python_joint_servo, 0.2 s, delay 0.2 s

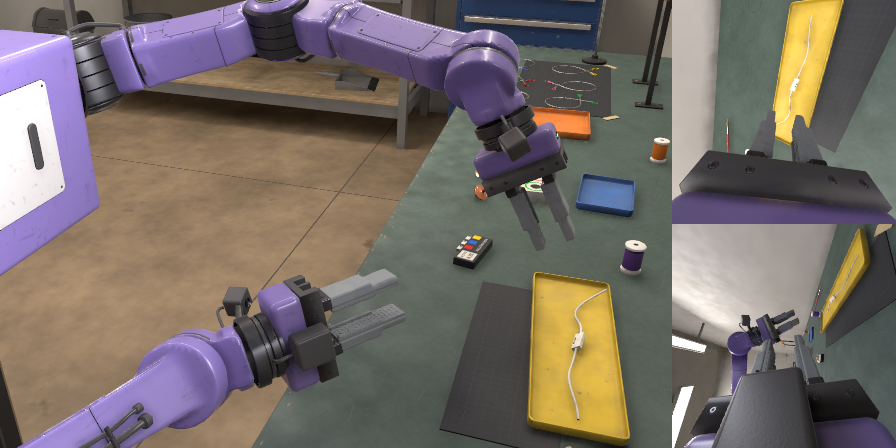R joints 28 30 135 109 4 12 -71, 585 9 980, 71 69 13, 24 -6 -97, 30. L joints 106 31 71 63 79 68 -75, 735 211 979, 50 -11 -86, -87 -6 -50, 25. Torso joints 684. Camera 731 -574 1381, -29 84 -47, 95 32 0
right.servo_j([0.496, 0.528, 2.363, 1.908, 0.075, 0.206, -1.236])
right.gripper.move(0.030)
left.servo_j([1.858, 0.542, 1.235, 1.095, 1.379, 1.183, -1.304])
left.gripper.move(0.025)
torso.move(0.684)

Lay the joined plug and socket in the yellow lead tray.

right.servo_j([0.495, 0.528, 2.364, 1.909, 0.074, 0.207, -1.236])
left.servo_j([1.869, 0.549, 1.234, 1.106, 1.380, 1.196, -1.307])
